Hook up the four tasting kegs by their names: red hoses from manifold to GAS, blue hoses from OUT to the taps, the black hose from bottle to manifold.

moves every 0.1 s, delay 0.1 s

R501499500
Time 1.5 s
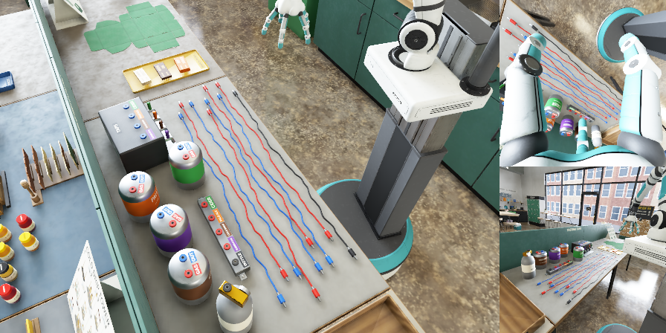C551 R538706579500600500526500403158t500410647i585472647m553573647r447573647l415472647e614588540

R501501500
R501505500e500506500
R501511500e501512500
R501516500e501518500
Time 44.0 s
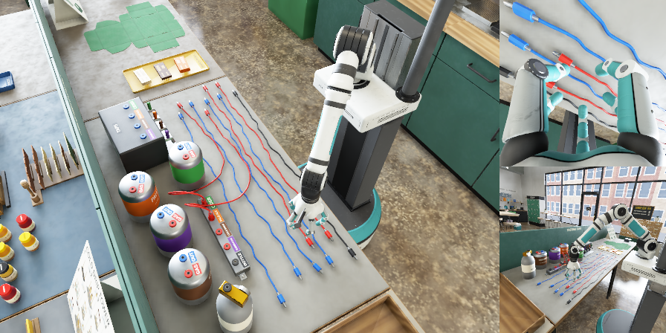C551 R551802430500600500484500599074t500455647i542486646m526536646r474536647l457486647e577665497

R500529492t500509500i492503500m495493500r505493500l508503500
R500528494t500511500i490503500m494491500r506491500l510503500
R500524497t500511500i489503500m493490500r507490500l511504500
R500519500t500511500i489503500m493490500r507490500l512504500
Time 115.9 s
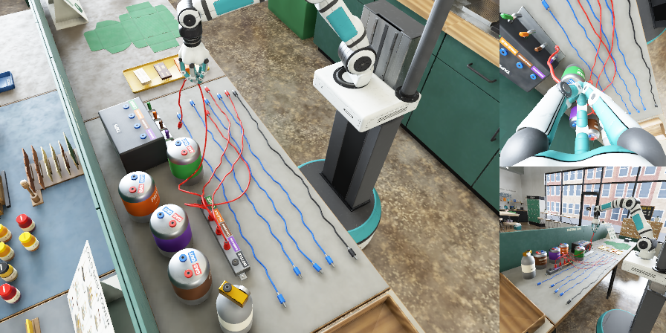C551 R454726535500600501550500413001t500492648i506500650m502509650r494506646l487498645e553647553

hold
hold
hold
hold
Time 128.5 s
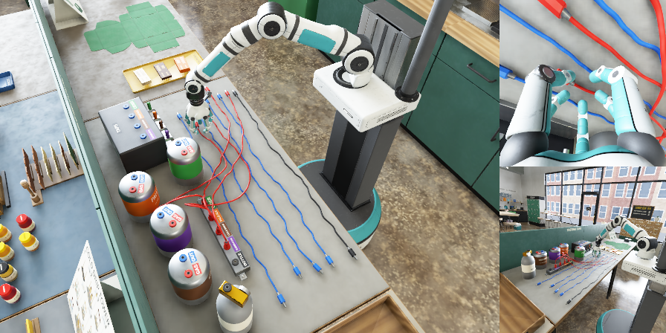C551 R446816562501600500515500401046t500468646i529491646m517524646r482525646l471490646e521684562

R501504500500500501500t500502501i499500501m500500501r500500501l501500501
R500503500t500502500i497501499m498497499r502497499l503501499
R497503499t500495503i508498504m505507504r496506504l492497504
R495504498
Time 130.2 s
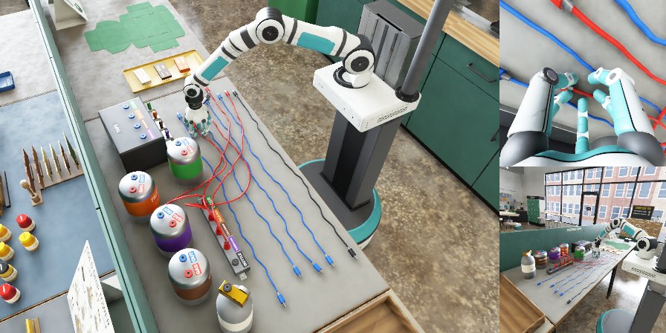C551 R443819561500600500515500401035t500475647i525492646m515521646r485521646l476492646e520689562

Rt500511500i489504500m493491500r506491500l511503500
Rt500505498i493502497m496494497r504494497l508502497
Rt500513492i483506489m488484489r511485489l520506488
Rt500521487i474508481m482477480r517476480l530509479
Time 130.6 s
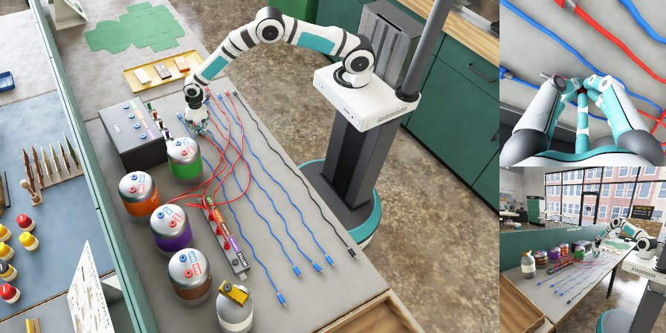C551 R443819562499600500515500401014t500485647i513496646m509512647r491512647l483495648e520688562

Rt500522487i476508483m482477480r517476480l531509479
Rt500520488i483506488
Ri488505491
hold
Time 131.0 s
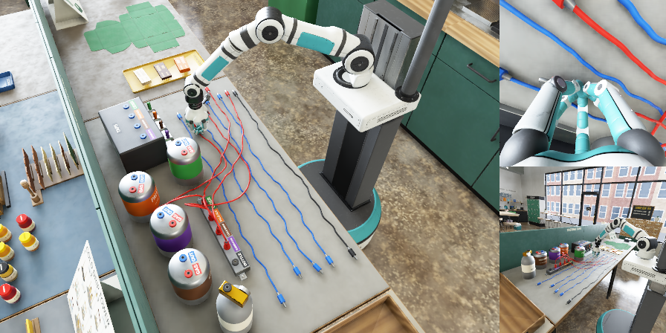C551 R443819562499600500515500401006t500488645i500499638m508508645r494508644l488497645e520689562

hold
hold
Ri488505490
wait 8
R503502500
R503497500
R503491500
R502483500t500517489i491504493m485482484r513483485l524507483
R501478500t500511494i498501499m490489491r508489492l516504490
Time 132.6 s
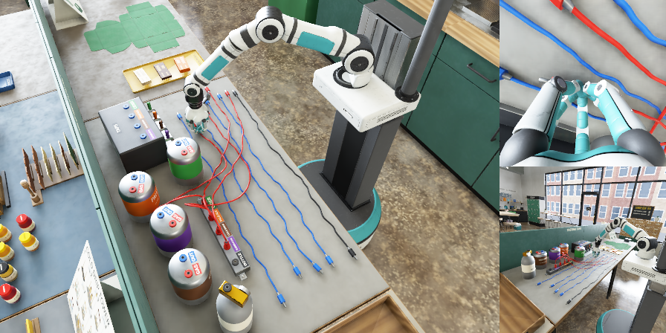C551 R444818561500600500515500401006t500488646i500499638m508508645r494508644l488497646e520687562

R501481500t500508495i502500501m492492493r506492494l513503493
R501487500
R501494500i501501501
Rt500509495
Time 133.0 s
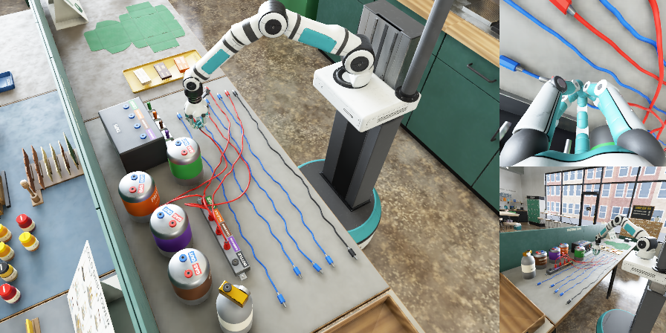C551 R444811561500600500515500401006t500487646i501499639m508508645r494508644l487497646e522682562

hold
hold
hold
R501491500500501501500
R502484499500503502500
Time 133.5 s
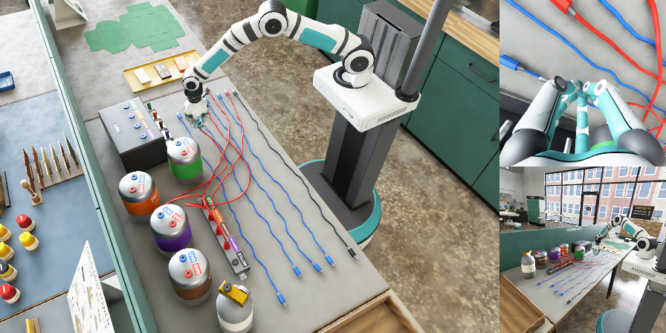C551 R444810561500600500515500401006t500487646i500499639m508508645r494508644l487497646e522682562

R502480498500508505500
R503478497499512509500
R504473495498515512500
R504470493497517514500
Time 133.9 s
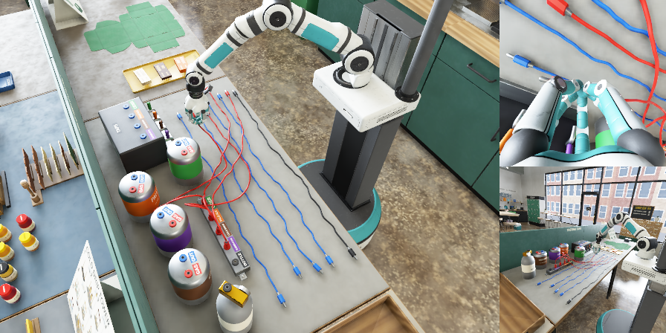C551 R444803561492600500504500400007t500487646i500499639m508508645r494508645l487497646e527674562

R505469489495518515500
R506469487494518515500
R506469485493518516500r507492494
R506470483491517516500
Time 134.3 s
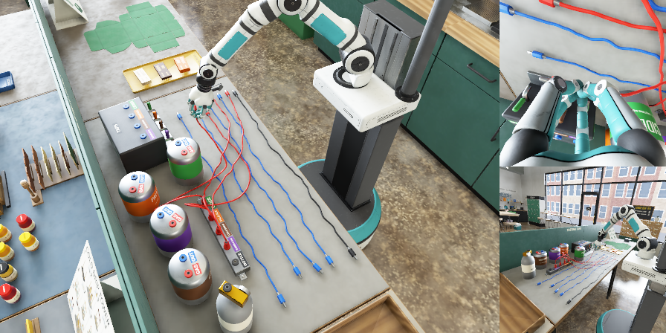C551 R445789556469595499478491403007t500487646i500499639m508508645r494508645l487497646e538659560

R507472481489516515500
R507473479488516515500
R507474478486515515500
R507476476485513515500
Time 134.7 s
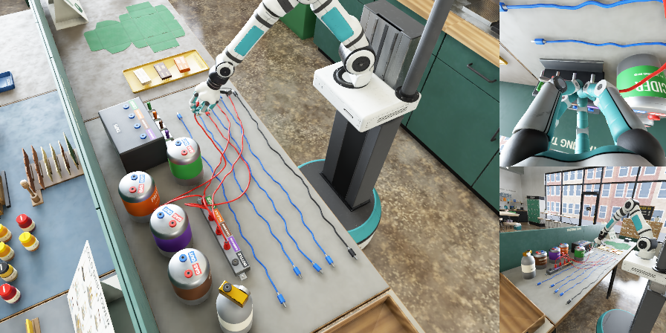C551 R447776548447585495459469414007t500487646i500499639m508508645r494508645l487497646e549649557

R507477475483512514500
R507478473481511514500
R507479472480510513500
R506481472480508512500t500510494i500501500m490491492r508491493l515503491
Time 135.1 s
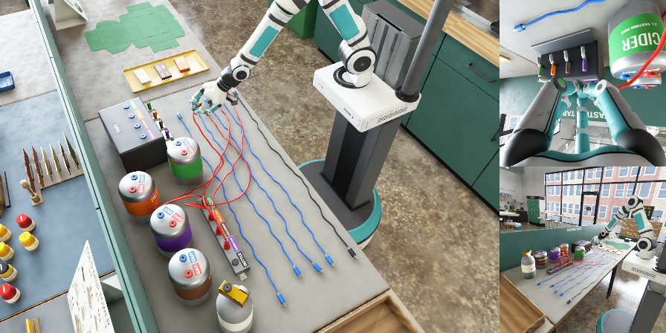C551 R449766536428568488454440435007t500487646i500499639m508508645r494508645l487497646e557644555

R505482472479507511500t500509495i501501501m491492493r507492494l514503492
R505483472478506510500t500511494i498502499m490490491r509489492l517504490
R504484472477505510500t500509495i501501501m491492493r507492494l514503492
R503486471477503509500t500510494i500501500m490491492r508491493l515503491
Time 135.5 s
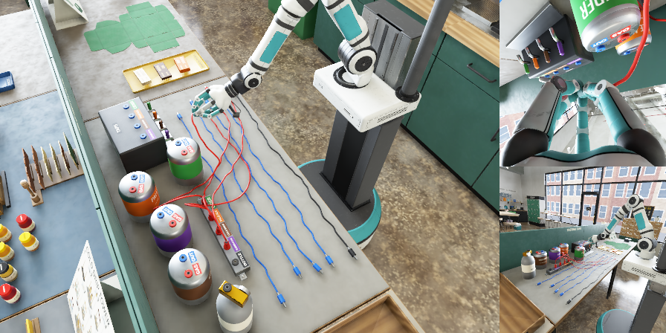C551 R451757523416549478460416463007t500487646i500499639m508508645r494508645l487497646e560642551

R500489471476502508500t500512493i497502498m488488490r509488491l518504489
R498491471476501508500t500510494i499501500m490491492r508490493l515503491
R496494470476500507500t500512493i497502498m488488490r509488491l518504489
R493497471475500506500t500511494i499502499m490490491r508490492l516504490
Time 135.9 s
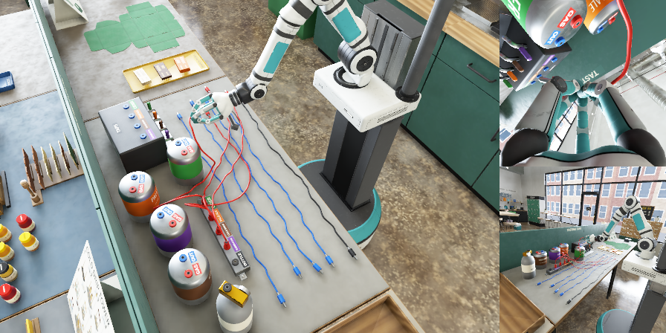C551 R451752509410528467471404498006t500488646i500499639m508507645r494508645l487497646e556646546

R489502474475499506500t500509495i501501501m491492493r507492494l514503492
R486506477477499506500t500511494i498502499m489489491r508489492l517504490
R486509483482499504500i499501500m490491492r508490493l515503491
R487509489488499503500t500509495i500501501m491492493r507492494l514503492
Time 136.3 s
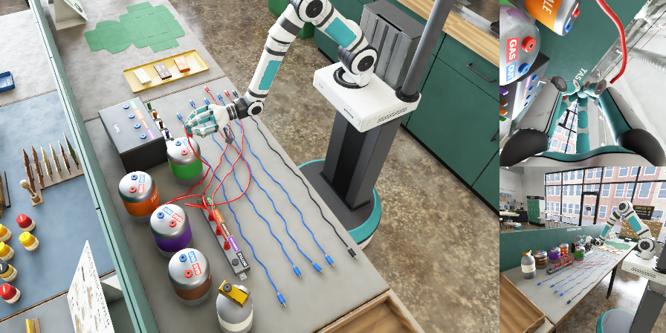C551 R446752497408507460479408533006t500488646i501499639m508507645r494508645l487497646e545656539

R490507494494499502500
R494505497i501501501
R497502500
Rr506492494l513502493
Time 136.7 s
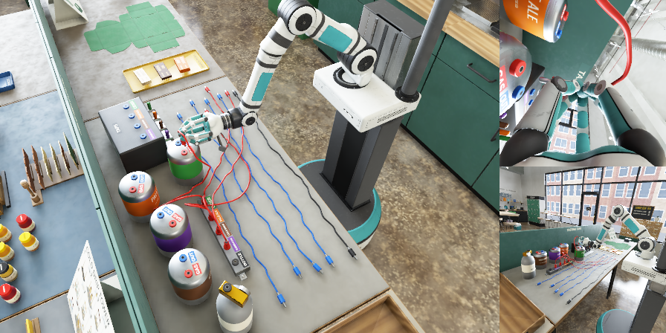C551 R441756493409500459481412543006t500488646i500499639m508507646r494508645l487498646e539664536

Rm491492494
hold
Rm492493494
hold
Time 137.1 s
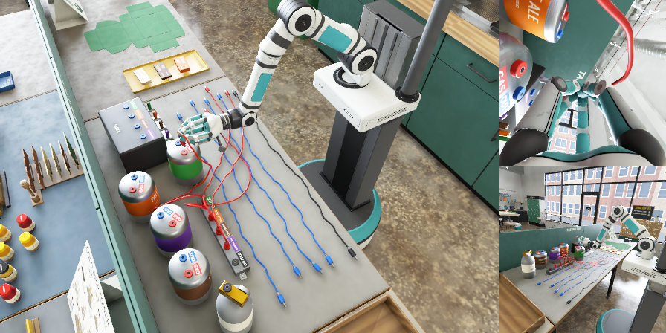C551 R441756493409500459481412543006t500487646i500499639m508507646r494508645l487498646e539664536

Ri502501501
R500499502r506493495
hold
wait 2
R498507500
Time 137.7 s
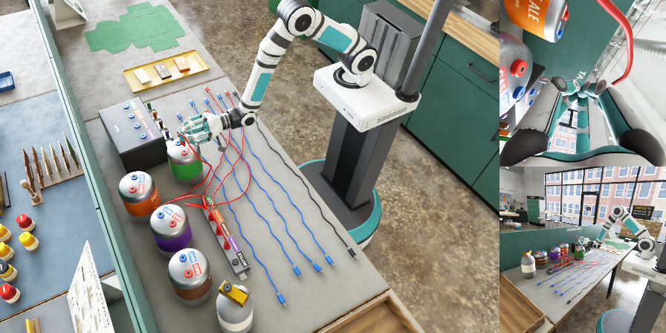C551 R440756493409500459481412543006t500487646i501499639m508507646r494508645l487498646e539664536

R495515499
R496514500
R499508501
R501504501
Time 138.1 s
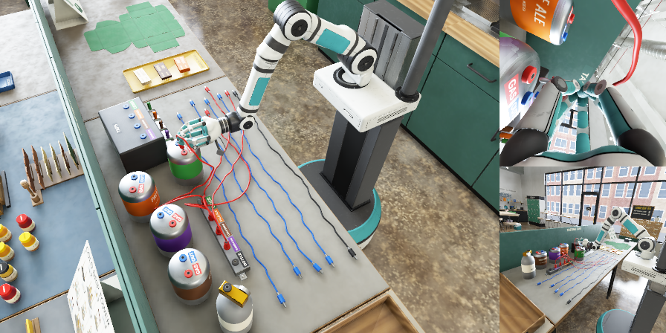C551 R439761492409500459481412543006t500487646i501499639m508507646r494508645l487498646e536668535

R501504501
R501504501
R502504502
R504503502
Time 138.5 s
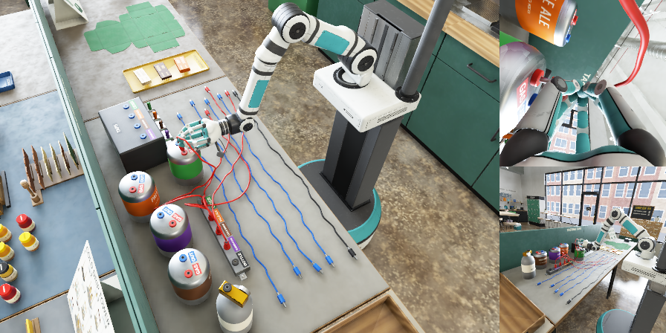C551 R439763492409500459481412543006t500487646i501499639m508507646r494508645l487498646e535670534

R506504503
R506504504t500510494i499501500m490490492r507490493l515503491
R506504504t500512493i497502498m488488490r509488491l518503489
R504504503t500514492i495502497m487486488r510486489l520503488
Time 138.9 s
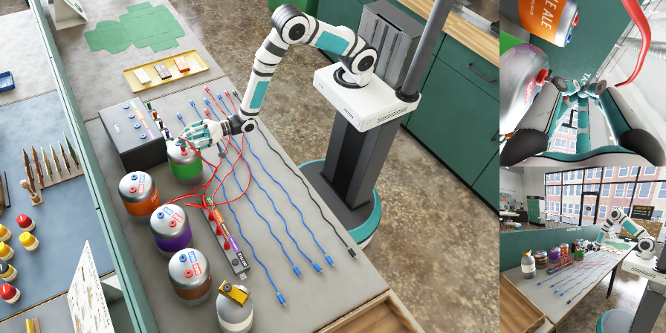C551 R441764493409499459481412543007t500488646i501499639m509508646r494508645l487499646e534671534

Rt500515491i493503495m485484486r511484487l522503486
Rt500516490i491503494m484482484r512482486l524503485
Rt500501500i511497507m498502500r498502501l500496500
Rt500504498i506498504m495496497r502497498l506498497
